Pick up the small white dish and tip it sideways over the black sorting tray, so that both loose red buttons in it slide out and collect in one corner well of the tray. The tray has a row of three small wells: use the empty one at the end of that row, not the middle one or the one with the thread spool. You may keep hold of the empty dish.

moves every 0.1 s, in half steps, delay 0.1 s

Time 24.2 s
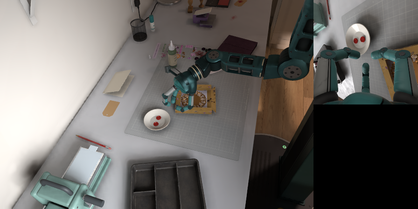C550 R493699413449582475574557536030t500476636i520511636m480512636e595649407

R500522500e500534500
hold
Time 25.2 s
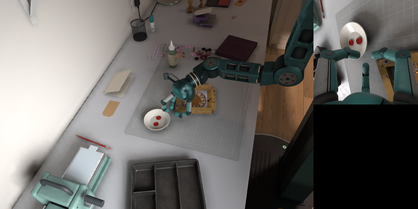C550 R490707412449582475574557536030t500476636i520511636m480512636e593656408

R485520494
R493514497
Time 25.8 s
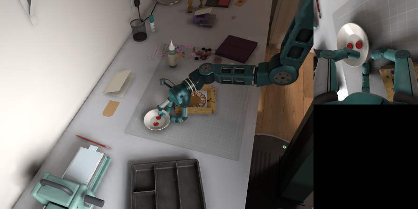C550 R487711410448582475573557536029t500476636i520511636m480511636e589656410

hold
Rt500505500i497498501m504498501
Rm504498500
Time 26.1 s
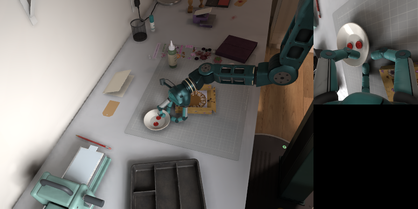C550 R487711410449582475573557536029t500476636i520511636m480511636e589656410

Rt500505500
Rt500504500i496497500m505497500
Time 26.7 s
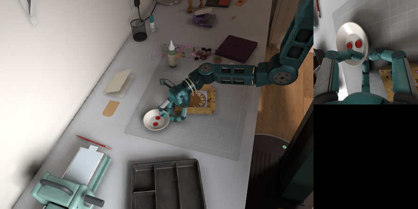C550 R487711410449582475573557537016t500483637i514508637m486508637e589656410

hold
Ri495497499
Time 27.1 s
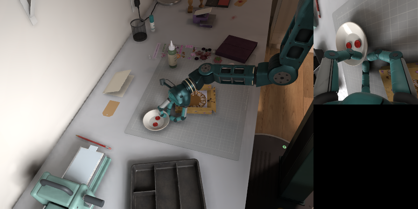C550 R487711410449582474573557536014t500482637i510506637m486508636e589656410

Ri495497499
Rt500502499i499499499
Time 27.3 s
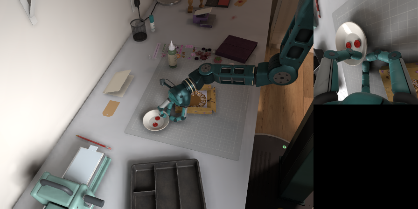C550 R487711410449582474573557536013t500481638i508505637m486508636e589656410

Rt500508495i492496493m508496495
Rt500514491i486492486m515492489
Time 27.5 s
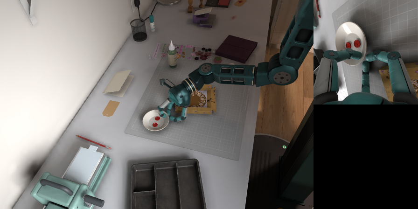C550 R487711410449582474573557536012t500481638i508505637m486508636e589656410

Rt500518488i481489482m519489484
Ri483490484m514492487
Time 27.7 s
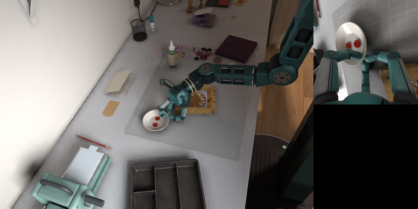C550 R487711410449582474573557536007t500481637i506504635m491505634e589656410

Rm513492487
hold
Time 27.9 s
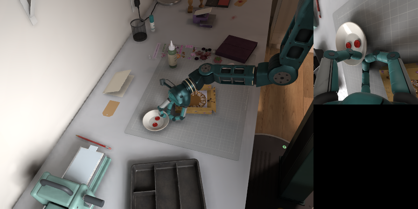C550 R487711410448582474573558536006t500481637i506504635m493504634e589656410

R500502500499500502500
R500500500495500507500
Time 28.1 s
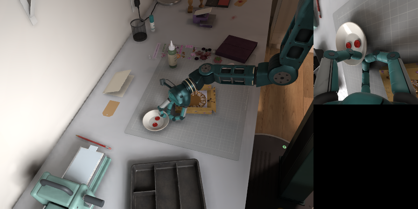C550 R487711410448581474573558536006t500481637i506504635m493504634e589656410

R503494499492500514500
R503490499491500518500
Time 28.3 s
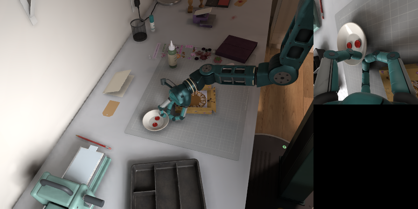C550 R487711410445579472570562535005t500481638i506503635m493504634e589656410

R500482500490500520500
R499474502490500520500
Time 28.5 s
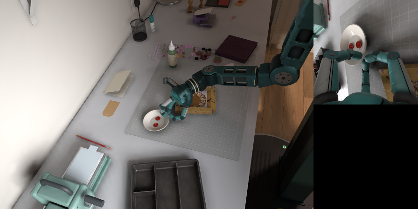C550 R487709410439573470566568533005t500482638i506503634m493504634e591656409

R499470502491500516500
R500466500494500510500
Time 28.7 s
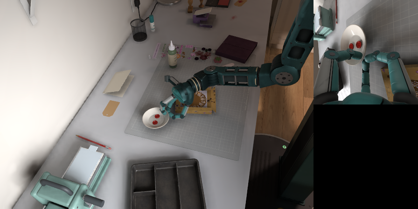C550 R487706410434568467561573530005t500482638i506503634m493504634e591656409

R500466500497500507500
R500468500
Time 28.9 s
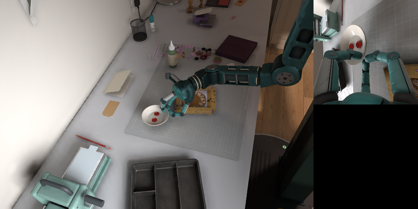C550 R486702410432565466558576529005t500482638i506503634m493504634e592656409

R500476500
R500484500
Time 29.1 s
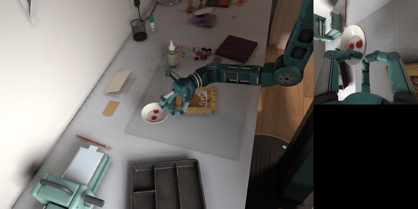C550 R486699410431564466558577529005t500482638i506503634m493504634e593656408

R500492500
hold
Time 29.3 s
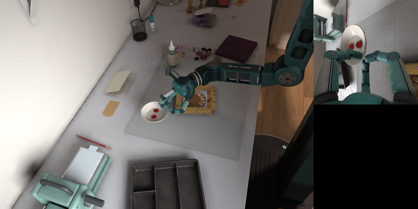C550 R486698410431564466558576529005t500482638i506503634m493504634e594656408

hold
R494496483500494500500
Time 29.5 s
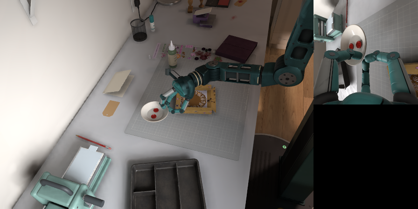C550 R486698410431564466558576529005t500482638i506503634m493504634e594656408

R484494464503488499500
R474492447506482496500
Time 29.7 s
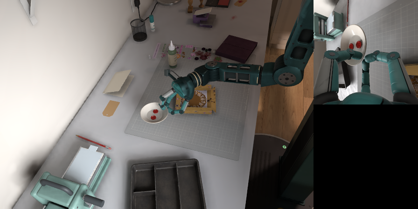C550 R485697407433565464557576531005t500482638i506503634m493504634e593656408

R466488433509478495500
R463484421516476498500
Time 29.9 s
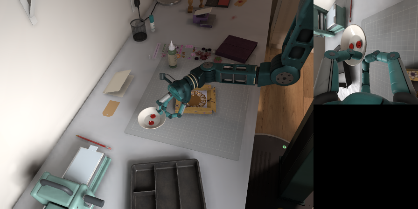C550 R482697401437567461556574537005t500482638i506503634m493504634e591656409

R462482416522476500500
R466478422525478503500
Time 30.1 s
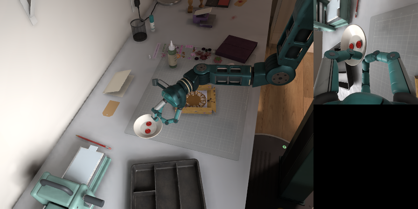C550 R478695392441570461553571547005t500482638i506503634m493504634e586656410

R473476433526482506500
R477478444529484507500
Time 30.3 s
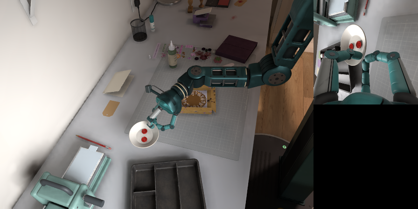C550 R474693384443574463548566558005t500482638i506503634m493504634e582655409

R481480451531488508500
R487482458531490508500
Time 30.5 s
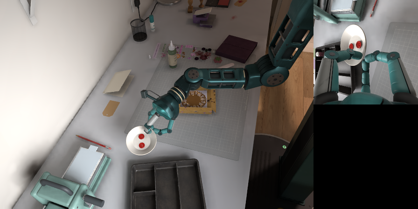C550 R472691378443576469543560568005t500482638i506503634m493504634e579655408

R491484464530492510500
R492486467532492511500
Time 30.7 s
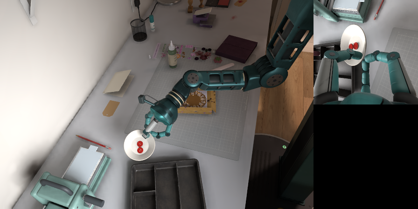C550 R470689374441578477539552576005t500482638i506503634m493504634e577654407

R494488467532494511500
R497492471530496510500
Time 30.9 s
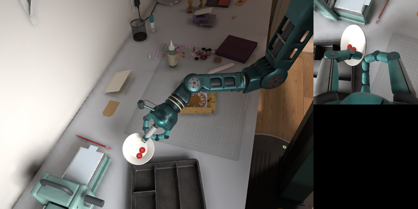C550 R469688370439578485535544583005t500482638i506503634m493504634e576654405

R500494474530496510500
R504492480532498513500
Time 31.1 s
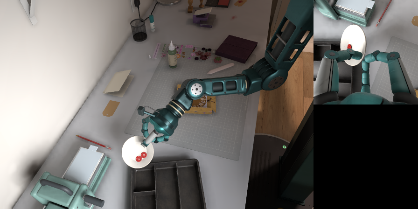C550 R469687368436577493532535588005t500482638i506503634m493504634e576654403

R507494483532498513500
R507496483532500511500
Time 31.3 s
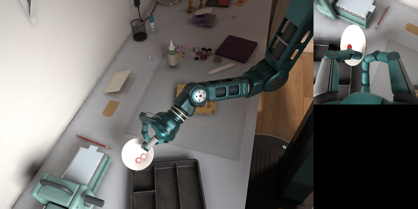C550 R469687366433574502530525592005t500482638i506503634m493504634e576654402

R505496483532500511500
R507494481532500511500
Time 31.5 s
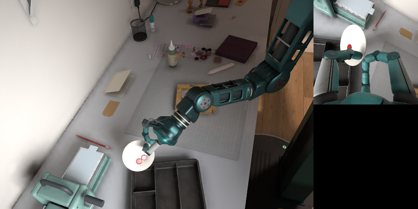C550 R470686364430571511530515594005t500482638i506503634m493504634e576654400

R508494480532500511500
R507492481528500511500
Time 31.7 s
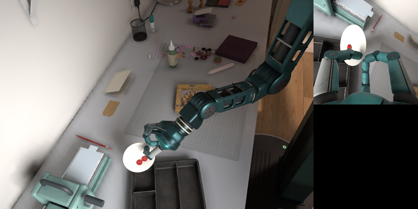C550 R471685362428566520529504596005t500482638i506503634m493504634e576654399

R506492485524500510500
R505496487520500508500
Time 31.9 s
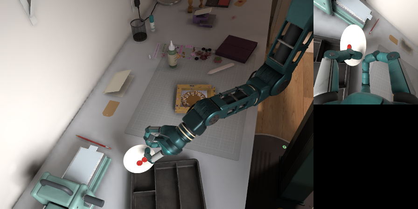C550 R471685361425561526529495595005t500482638i506503634m493504634e576653397

R504496491515500506500
hold
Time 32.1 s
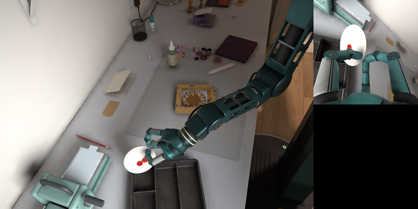C550 R472684359423557530530489595005t500482638i506503634m493504634e576653395

R501498498
R500500500500500500500
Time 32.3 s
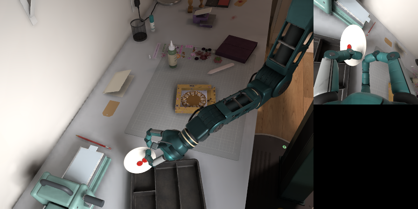C550 R472684359423556531530488595005t500482638i506503634m493504634e576653395

hold
R500498500502500501500
R502496494507500503500
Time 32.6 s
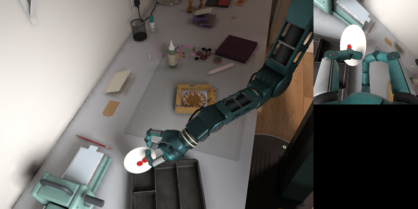C550 R472684359423556532530487595005t500482638i506503634m493504634e576653395

R504496489516500504500
R506500485521500506500
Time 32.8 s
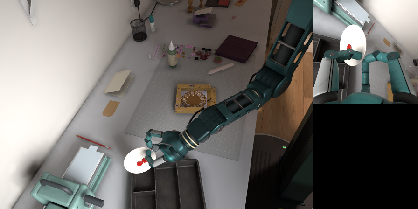C550 R472684358423554534530484594005t500482638i506503634m493504634e576653394

R507506481526500510500
R508512480528500511500
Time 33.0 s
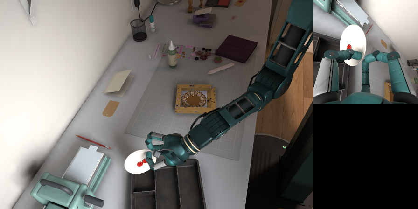C550 R472684357421548538530476592005t500482638i506503634m493504634e575652392

R506514479529500509500
R506514479529500509500
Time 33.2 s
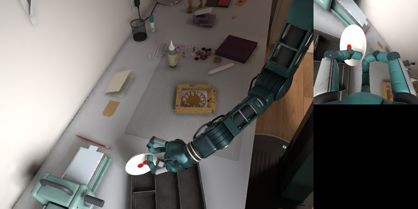C550 R473685355419541543532467589005t500482638i506503634m493504634e574652390

R509514478529500509500
R509510478528500511500
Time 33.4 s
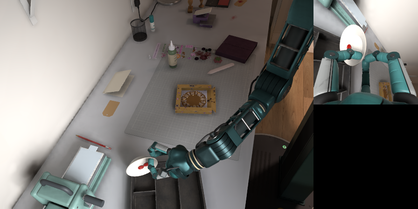C550 R474686352418533547533459585005t500482638i506503634m493504634e573651387

R509504478528500511500
R509502478529500509500
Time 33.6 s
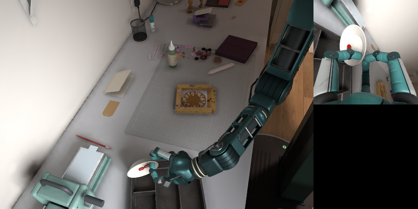C550 R475687350417524551535451580005t500482638i506503634m493504634e572649383

R508502480529500509500
R507502481525500508500
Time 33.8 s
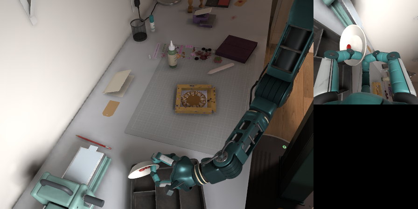C550 R475687348417515553537444574005t500482638i506503634m493504634e571648379

R506502485519500506500
R502502490511500504500
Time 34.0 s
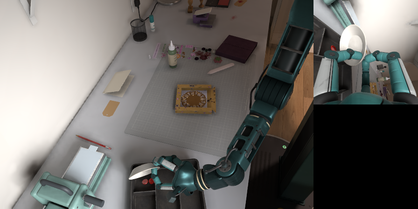C550 R476687346416508554538438569005t500482638i506503634m493504634e569645375

hold
hold
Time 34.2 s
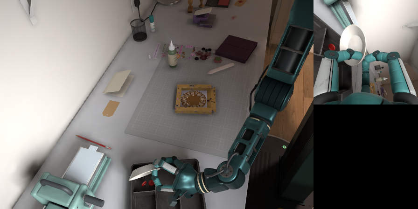C550 R476687345416505554539437567005t500482638i506503634m493504634e568644373

hold
hold
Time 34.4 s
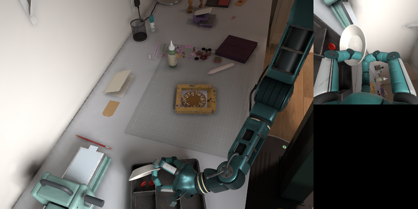C550 R476687345416505554539437567005t500482638i506503634m493504634e568644372

hold
R501498503498500499500
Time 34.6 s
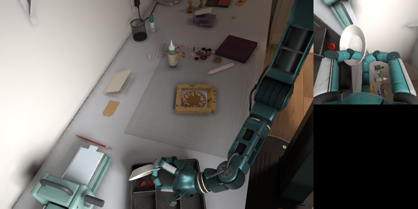C550 R476687345416506554539437567005t500482638i506503634m493504634e568644372

R501490503493500497500
R501482503484502496500
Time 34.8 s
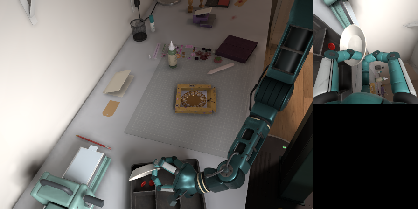C550 R476687345416507554538437568005t500482638i506503634m493504634e568644373

R500474506474506494500
R501470513467506491500
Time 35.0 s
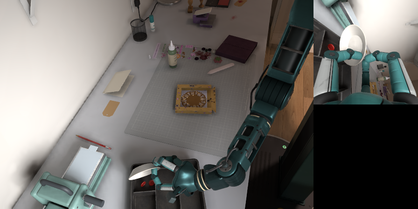C550 R476685345417512554538442572005t500482638i506503634m493504634e569645375

R503468520462506492500
R504470527459508490500
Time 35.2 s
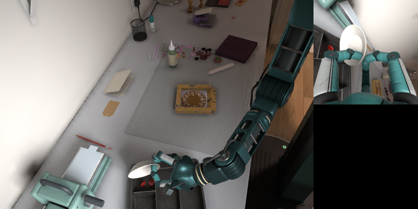C550 R477682347419523554538450578005t500482638i506503634m493504634e571647379

R503476536457508489500
R505480543456508491500
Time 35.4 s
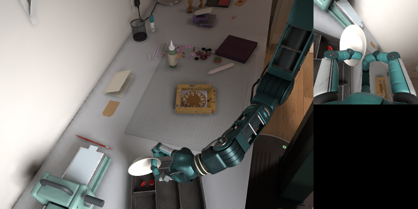C550 R477679350422535552538462584005t500482638i506503634m493504634e573650383

R506486550458508492500
R507490552458508492500
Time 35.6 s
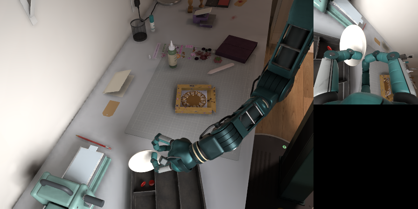C550 R478678355424546547540475588005t500482638i506503634m493504634e575651388

R508496557457508494500
R506500561457508494500
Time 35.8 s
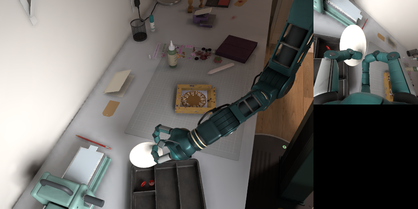C550 R479678360427555541542488590005t500482638i506503634m493504634e578653393

R506504565455508495500
R508506566455508495500
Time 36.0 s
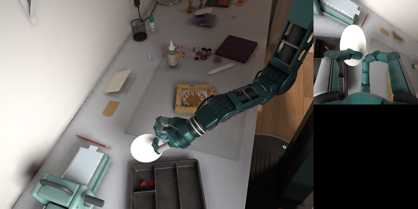C550 R480678367430563533544502590005t500482638i506503634m493504634e581654398

R509512568457506496500
R509514568457506496500
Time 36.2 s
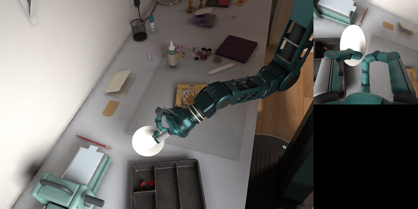C550 R481679374432569523547516587005t500482638i506503634m493504634e585655403

R509518568457508496500
R510522566457508496500
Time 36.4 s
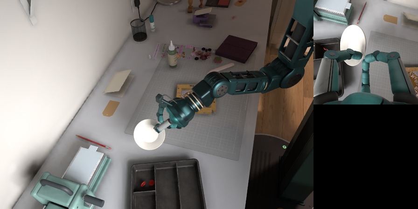C550 R482681381434574513549530582005t500482638i506503634m493504634e590656406

R509524564456508498500
R510526562455506499500
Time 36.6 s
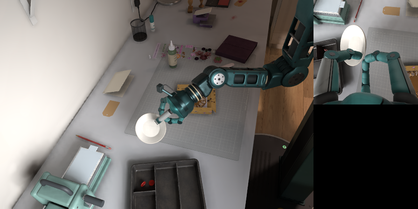C550 R483684388435576503552542575005t500482638i506503634m493504634e594656408

R509528558455506499500
R508528555455508499500
